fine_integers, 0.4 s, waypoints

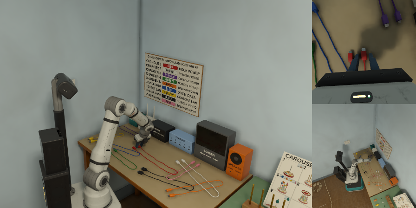R 462 298 15, -6 44 -90, 99 14 1, 29. Base. Camera -265 -1194 970, 46 81 -36, 87 -49 3
46177,29841,1530,-18122,-20965,-4290,2903,0,0,0

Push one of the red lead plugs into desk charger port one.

46190,29851,1512,-18130,-20993,-4277,808,-3,0,-3
